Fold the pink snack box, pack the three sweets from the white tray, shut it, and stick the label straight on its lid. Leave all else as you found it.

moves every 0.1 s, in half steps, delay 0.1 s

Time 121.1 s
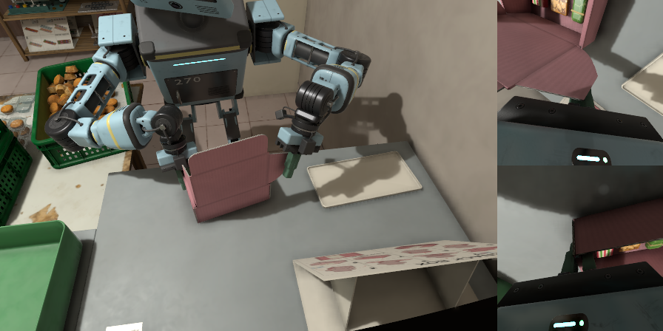C550 R449692392513594468593500537008e367656417 L521668383473588461585541533000e575642467

L483500555495502512500e534508544
L474500560493498507500e530504539
R500500500500500500500 L465500553492496501500e520500526
L452498537489494489500
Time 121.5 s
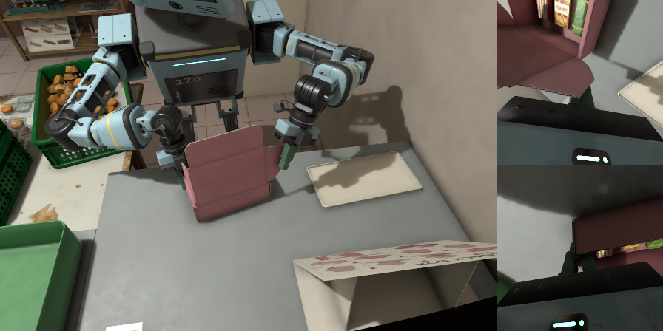C550 R449692392513594467593500538008e366657417 L517668393469585457583546532000e581643474

L442498520488492479500
L435500504491492473500
L437500488491494471500
L444498472493496469500
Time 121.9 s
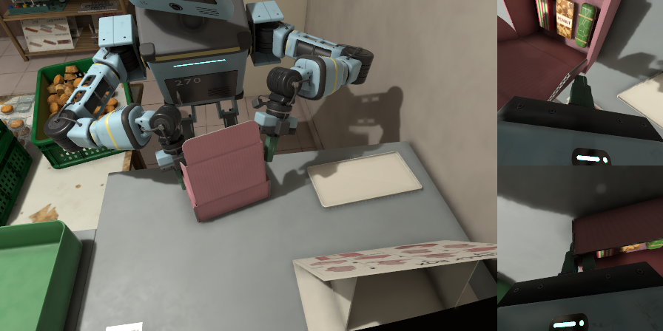C550 R448692392514594468593499538008e366657417 L505668396490585448588532535000e574639465

L448498459497498472500
L465500444500498480500
L482500440501500488500e449484463
L492500459
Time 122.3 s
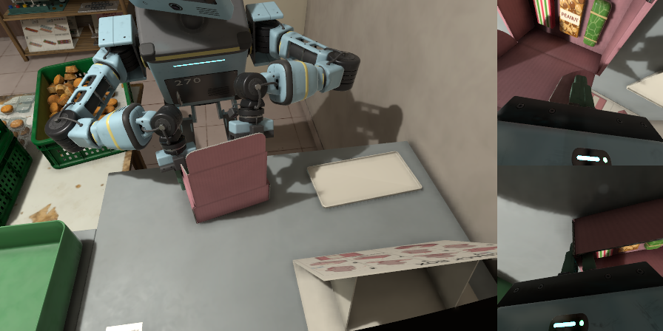C550 R449692392513594467593500536008e367656417 L497668387503585447591519536000e560635453

L497498492500502498520
L500488540
L501470574500502498500
L501462574501510494500
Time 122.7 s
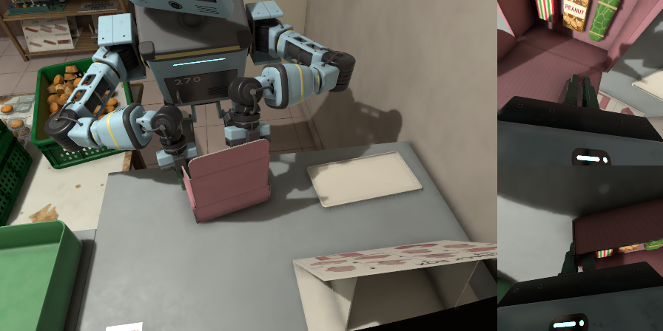C550 R449692392513594468593500536008e367656417 L497666389504585447592517535020e562633455

L502462557501518488500
L500462540504524482500
L499464528504528478540e497464506
R504500496500496500500 L500462520504528476500e494462503
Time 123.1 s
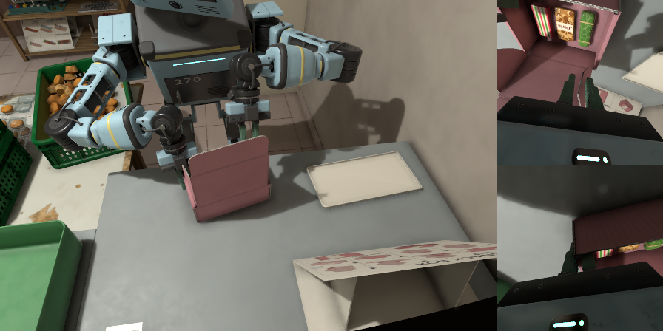C550 R449692392513594468593500537008e367656417 L497658401505585448597507521020e564627457

R509500491500494500500 L505464515504526478500e492466503
R516500485500492500500 L505464507504522478500
R520500482500490500500 L508466501504520478500
R522500480500490500500 L508468497506518478500
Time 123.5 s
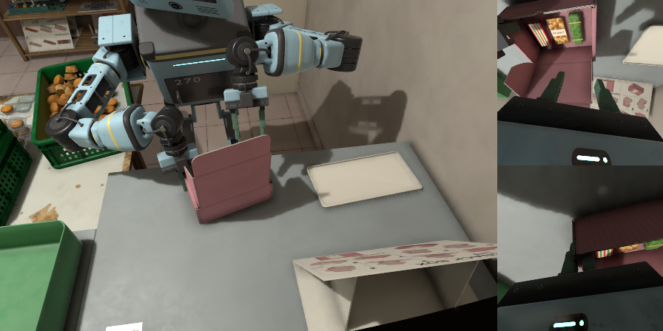C550 R452692389515594469591500542008e369656417 L498649403511585449599488501060e562620458

R522500478500488500500 L509468495506518478500
R520500478500488500500 L507466493504518478500
R522500480500490500500 L507466493506518478500
R522500482500490500500 L507468493506518480500e485460507
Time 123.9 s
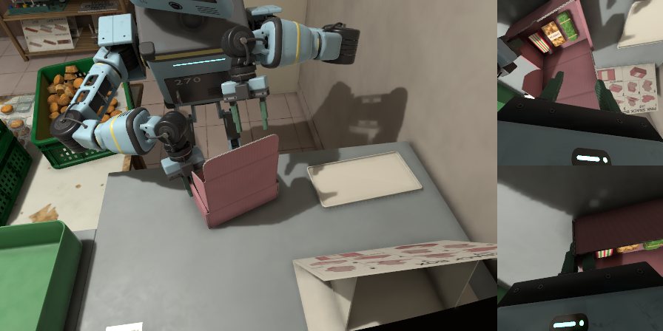C550 R456692385517594470587500549008e373656416 L499642402517585450596474488060e559615457

R522500480500488500500 L509470491506518480500e487452513
R522500480500488500500 L509468489508518481500
R522500480500490500500 L508472485508520481526
R524500480500490500500 L511478475510520479500
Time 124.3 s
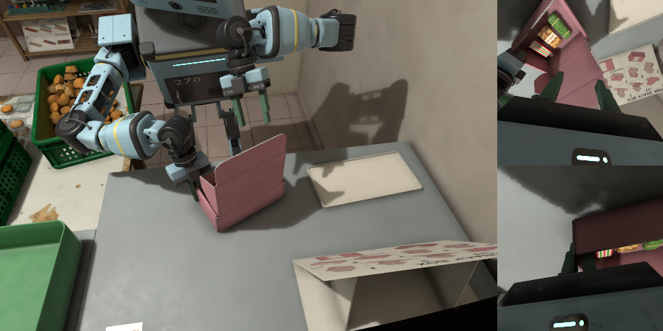C550 R461692381520594471583500556008e377655415 L501636400523585452588461473061e556607458

R524500480500490500500 L513484469510518479500
R524500480500488500500 L514488463512518481500
R524500480500488500500 L518490460512518481500
R524500482500490500500 L518492458512518481500
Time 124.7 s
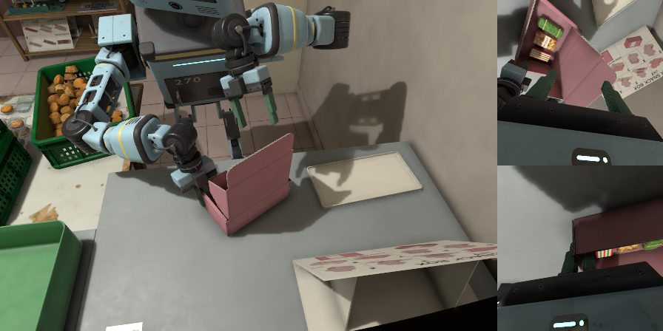C550 R466692376522594473577500564008e382655414 L504632392530585457575450455086e550605456

R522500482500490500500 L518492460514518483500
R520500484500490500500 L516492459514520483500
R513500489500494500500 L514492461512522483500
R507500495 L508494477507514489500
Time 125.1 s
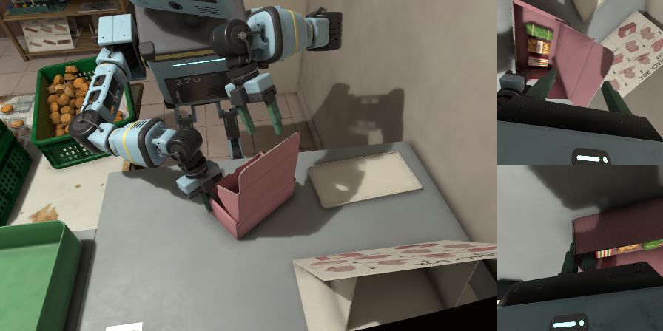C550 R470692373524594475573500569008e386654414 L508630384535585460562447442086e545605453

hold
hold
hold
hold
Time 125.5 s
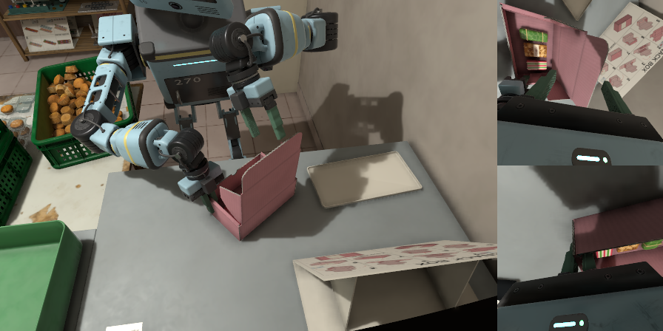C550 R471692372524594475573500569008e387654414 L508630382536585461558447438086e544605453

hold
L511524487e506506501
Re498494500 L523548474
L529558467
L525552468
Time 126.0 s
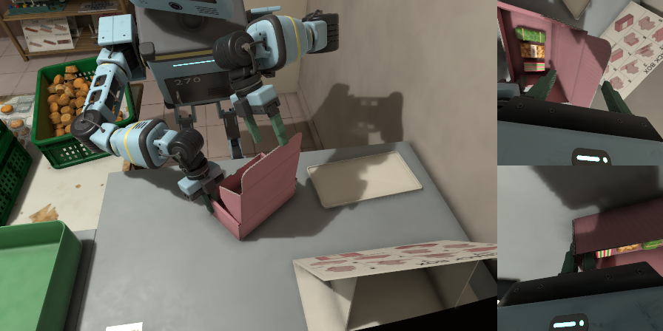C550 R471692372524594475573500569008e387653414 L511636379536585461558447438086e546608452

L514532483
L504508496
hold
L500500500500500500460
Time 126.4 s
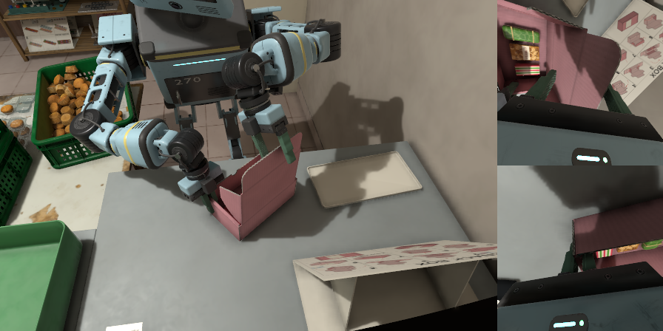C550 R471692372524594475573500569008e387654414 L514642375536585461558447438086e547610452

L500500500500500500460
L500500500500500500460
L500500500500500500460
L500502500500500500460
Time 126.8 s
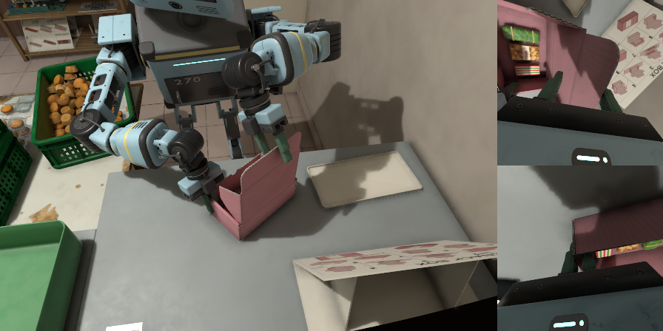C550 R471692372524594475573500569008e387654414 L514642375536584460558446439049e547610452

L500502500500500500460
L500502500500500500472
hold
hold
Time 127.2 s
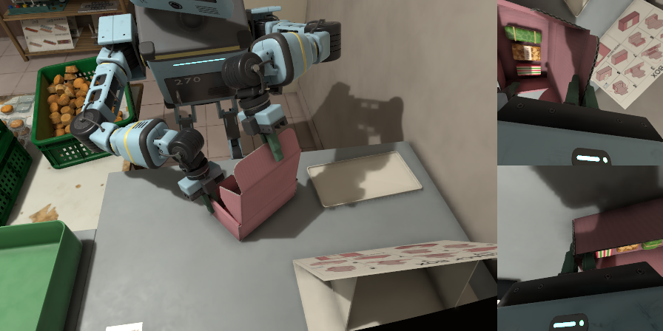C550 R471692372524594474573500568008e387654414 L514642375535585461558447438003e547611451

hold
L502496500496500496500
L502498498487500487500
L502500498476500478500
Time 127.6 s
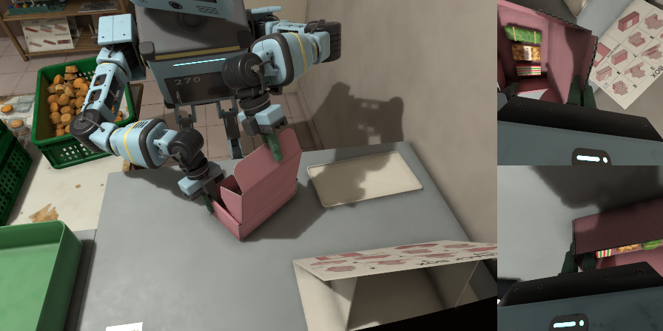C550 R471692372524593474573500568008e387654414 L514642375538583458557444440002e547611452

L502502498471498473500
L504504496469498471500
R500500502500498500500 L505504494469500471500
L507506493471500471500
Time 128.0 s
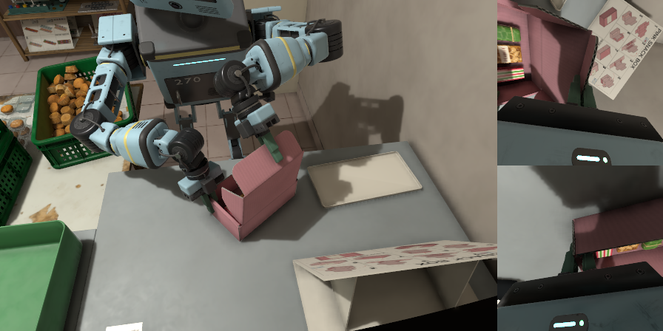C550 R471692372524594475573500568008e387653414 L514644375553563442543422455002e548610452

L507506493471500471500e490496497
L507508491471498471500
L509510491471498473500
L511510491473498473500
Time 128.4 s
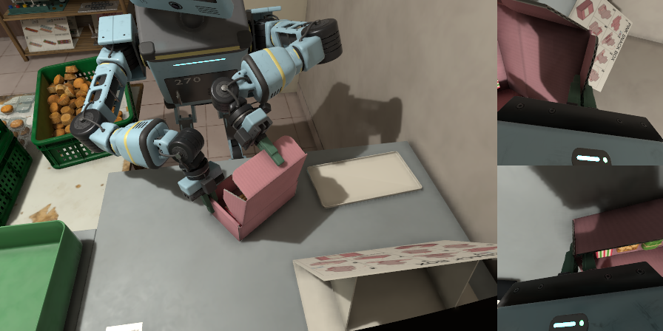C550 R471692372524594475573500568008e387654414 L516645373563537431526407474002e546611451

L509512491473498473500
L511514489473498473500
L511516487473498473500
L511518489474498475500
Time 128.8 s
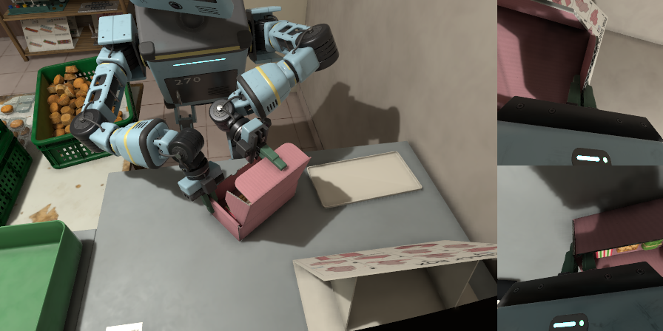C550 R471692372524594475573500568008e387654414 L518647371568507427506400496002e542615448

L507514493485498486500
L504508498498498498500
L500504502511498509500e502490504
L495500506520498518500
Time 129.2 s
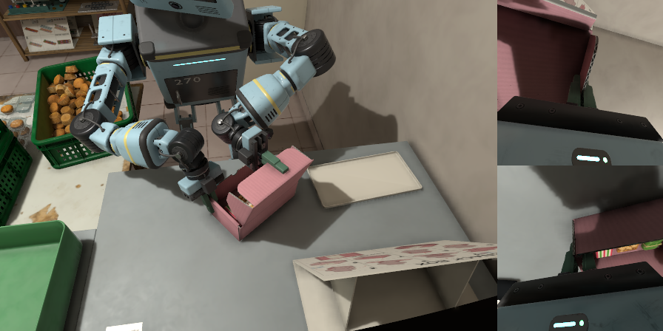C550 R471692372524594475573500568008e387654414 L518648370568501426501400500002e541615447

L495498508524498522500
L495496508524498522500
L493496507522498520500
L493494507522498520500
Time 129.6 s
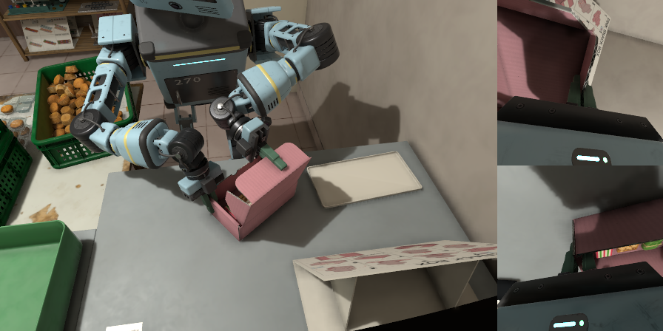C550 R471692372524594475573500569008e387654414 L517646372566524429517403483002e544612450

L493494507522500520500
R500500500500500500527 L493492507520500520540
L496496504511500511540
L498498500504500502540
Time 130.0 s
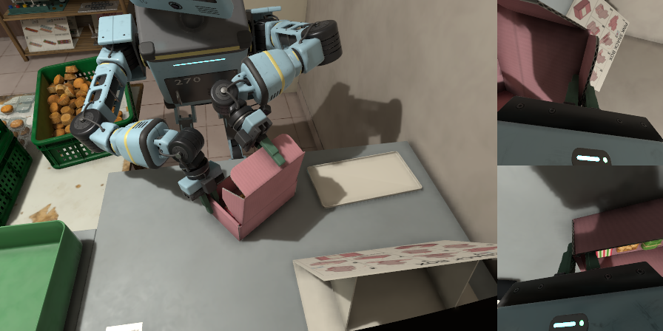C550 R471692372524594475573500568031e387653414 L516645373561542433529409470022e546611451

L500500500500500500538
hold
hold
R500492500 L496496504
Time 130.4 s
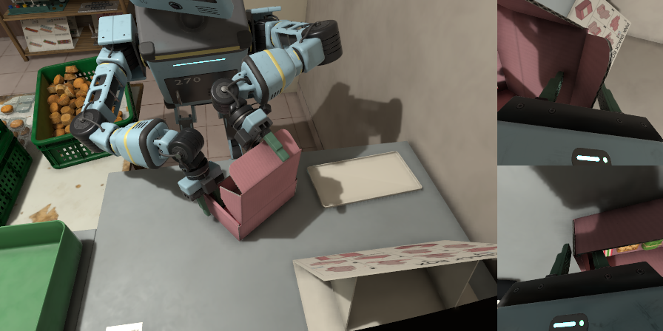C550 R471692372524594475573500569035e387654414 L516645373561542433529409470060e546611451

R500454498 L476480524506500505500e489478505
R498414496500500498500 L457460544509500509506
R482404494500500496500 L455450546513500511500
R463420490503500492500 L465454531517498516500
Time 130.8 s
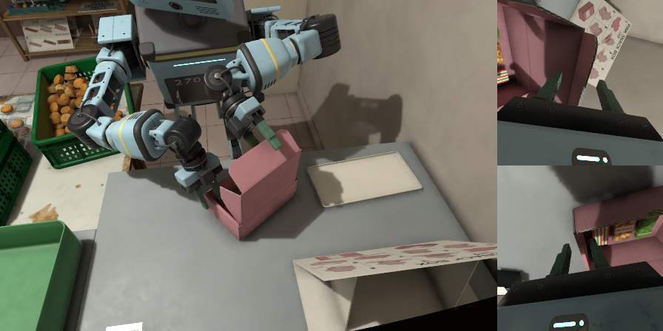C550 R469677372525593475573499569035e386647413 L509638381559549436534413464066e544606453

R435440482503500486500 L477458510520498520500
R416456480506500482500e415494510 L486462497522500520500
R406462479506500480500e408498515 L493464491524502522500
R411464481506502482500 L497466486524500522504
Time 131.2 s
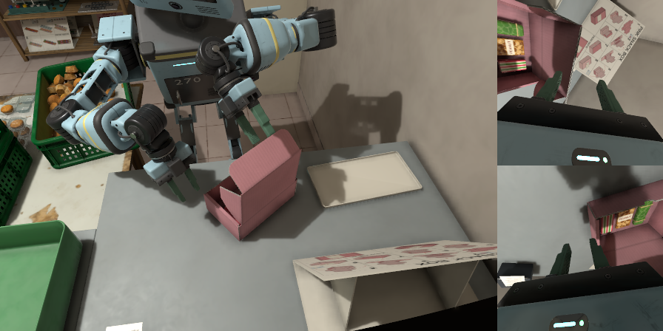C550 R452666368537590478572488569035e370645415 L505629381550568446547427451066e542603453

R445480489505502488500 L506474477524500522500
L511484467524500522500
R500502498 L518492462524500522500
L520496464520500520500
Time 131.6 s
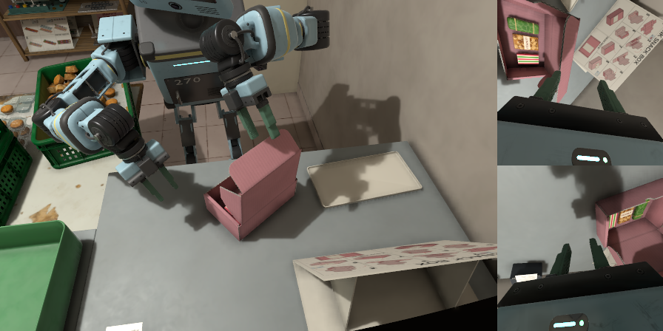C550 R445663366541589480572483568035e364646417 L508625374535586462559449438070e536603451

L512496477513500511500
hold
hold
hold
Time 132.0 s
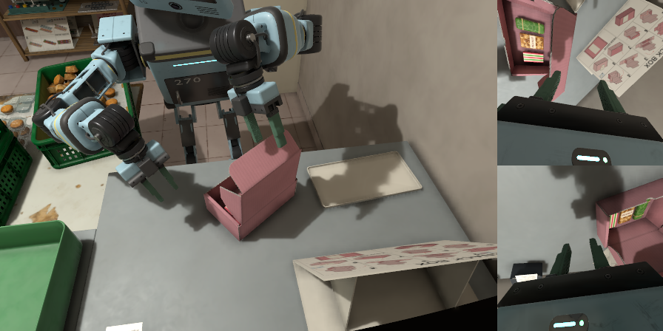C550 R445663366541589479572483568035e364646417 L508625372532588466560453436070e533604449

hold
hold
L502526496503500506500
L507554495509500511500
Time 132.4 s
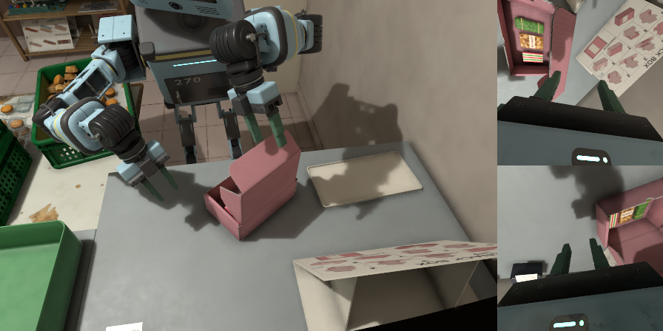C550 R445663366541589479572483568035e364646417 L508626372531589466561455435070e534605449

L504566496513502511500e515528491
L498560502511502509496
L489558513507500507500
L482560520507500507484
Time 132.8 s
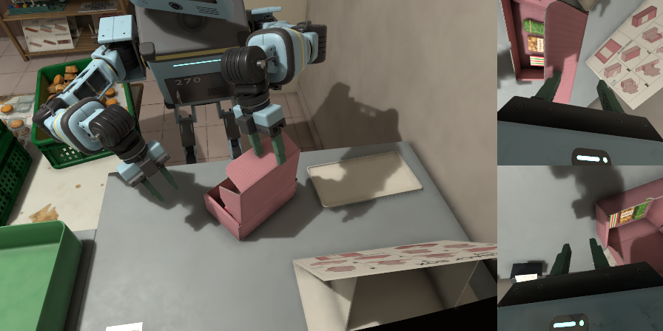C550 R445663366541589479572483568035e364646417 L508640373524593474564464432066e537611447

L482556520509500507500
L482552520509500507500
L482542520507500507500
L482534520507500507491
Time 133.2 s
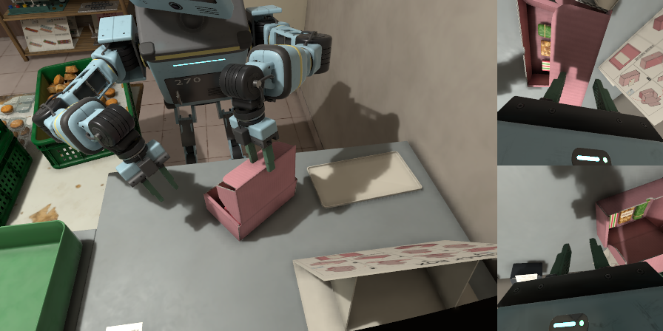C550 R445663366541589479572483568035e364646417 L504650377519596479565472430052e541617447

L482532520507500507500
L482532520506500505494e510512501
L484534517504500504500e510510501
L484536515
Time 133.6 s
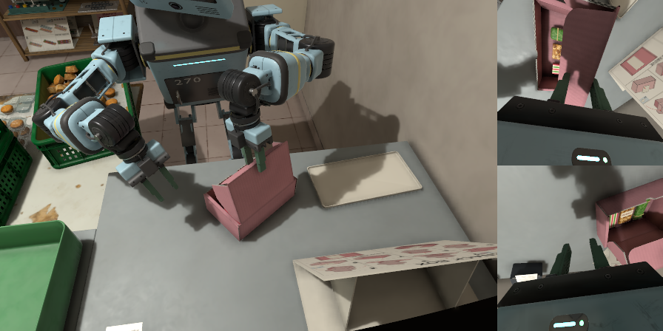C550 R445663366541589479572483568035e364646417 L499657382514598483567478429038e543620446

L484536515500500498497
L484536517498502496500
L489528513
hold
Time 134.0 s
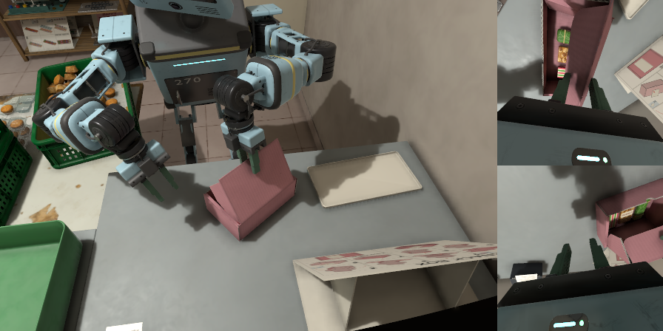C550 R445663366541589479572483568035e364646417 L497662385516597481566475429036e544622446

L500504500500500500500
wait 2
L502504498
hold
L500500500
hold
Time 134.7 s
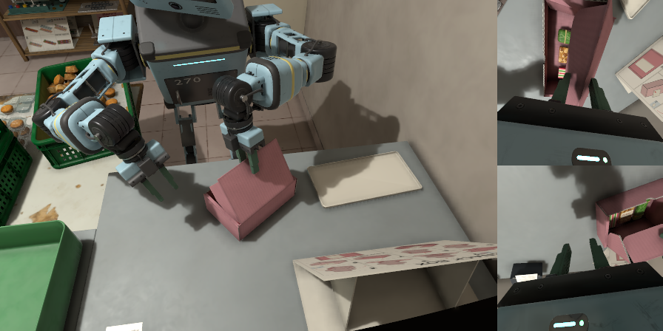C550 R445663366541589479572483568035e364646417 L497662385516597481566475429036e544622446

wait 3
R498502496498500502500 L500502500498500498500
R494506481487496509500 L493510505491500491500
R487510465478492516500 L489520511485498484500
R484512454472490519500 L487526513482498482500
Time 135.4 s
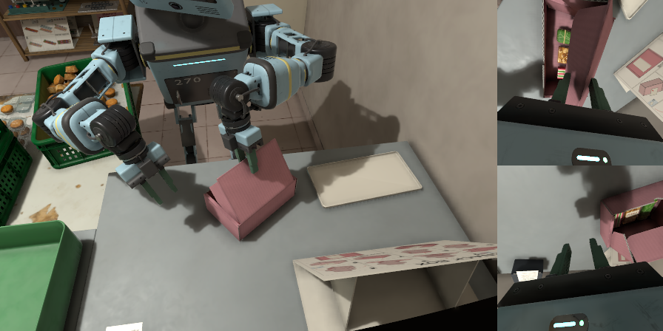C550 R444665362536589473570493571035e364645417 L496663386522594475565467431036e544622446

R485514452472488519500 L487528513480500480500
R484514454472488519500 L489528511478500480500
R484512454472490519494 L491530509480500482500
R484512454472490519500 L493532507485500484500
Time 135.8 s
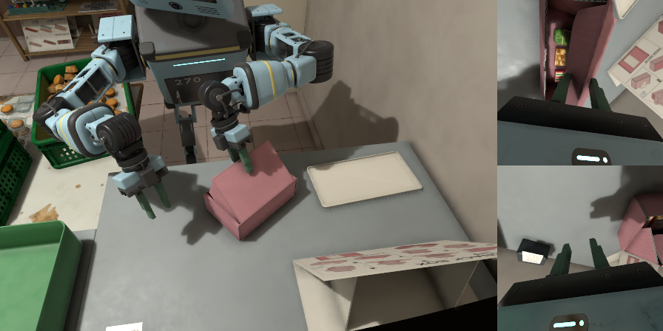C550 R440667352526586457563519575030e365644416 L493669389535585461559447439036e542622446

R487512452470490519500 L493534507493500491509
R487512452470490519500 L493528507504500502500
R486512454472490519500 L493520507515500514522
R486510454472490519500 L491512509522500520500e512508503
